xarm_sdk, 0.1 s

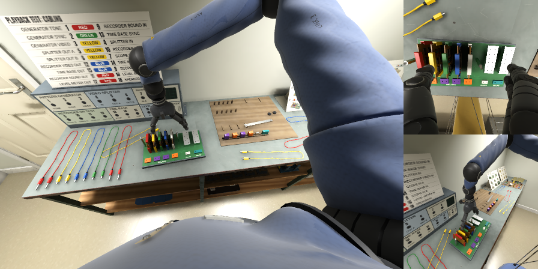R 627 104 155, 1 -5 -100, 8 -100 5, 152, tips 0 -92 176, 15 90 178, -15 90 179. Base. Head -7 52. Camera 132 -12 711, 61 -7 -79, -12 -99 0
arm.set_servo_cartesian([627.2, 104.4, 155.2, 177.0, -0.2, 4.4])
arm.set_gripper_position(850)
arm.move_thumb(0.0, -92.4, 176.4)
arm.move_index(15.2, 90.2, 178.5)
arm.move_middle(-15.2, 90.1, 178.5)
base.move(0.0, 0.0, 0.0)
head.move(-7.0, 51.8)

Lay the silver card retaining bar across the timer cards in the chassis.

arm.set_servo_cartesian([627.7, 101.7, 161.6, 177.3, -0.2, 4.4])
arm.set_gripper_position(796)
arm.move_thumb(0.0, -81.8, 176.5)
arm.move_index(15.2, 80.2, 177.5)
arm.move_middle(-15.2, 80.1, 177.6)
base.move(0.1, 0.1, 0.0)
